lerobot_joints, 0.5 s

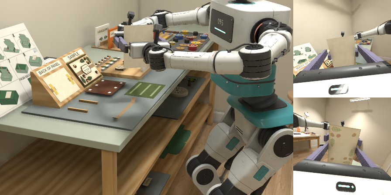R joints 70 53 -75 101 -13 43 -89, 465 -13 241, 1 100 0, 100 -1 0, 110. L joints 90 52 -97 101 7 42 -101, 465 4 270, -1 -100 0, -100 1 0, 128. Torso joints 286. Base. Camera 824 1473 626, -24 -90 -36, -97 25 2
{"right_j1.pos": 69.7, "right_j2.pos": 52.5, "right_j3.pos": -75.5, "right_j4.pos": 100.9, "right_j5.pos": -13.2, "right_j6.pos": 42.9, "right_j7.pos": -89.2, "right_grip.pos": 86, "left_j1.pos": 89.9, "left_j2.pos": 52.3, "left_j3.pos": -97.2, "left_j4.pos": 101.2, "left_j5.pos": 6.6, "left_j6.pos": 41.7, "left_j7.pos": -100.9, "left_grip.pos": 100, "t1.pos": 286.3, "forward.pos": 0.0, "left.pos": 0.0, "turn_left.pos": 0.0}

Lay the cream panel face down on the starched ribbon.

{"right_j1.pos": 69.7, "right_j2.pos": 52.5, "right_j3.pos": -75.5, "right_j4.pos": 100.8, "right_j5.pos": -13.2, "right_j6.pos": 42.9, "right_j7.pos": -89.2, "right_grip.pos": 83, "left_j1.pos": 89.7, "left_j2.pos": 51.3, "left_j3.pos": -96.9, "left_j4.pos": 101.4, "left_j5.pos": 6.6, "left_j6.pos": 40.6, "left_j7.pos": -100.9, "left_grip.pos": 83, "t1.pos": 286.3, "forward.pos": 0.0, "left.pos": 0.1, "turn_left.pos": 0.0}
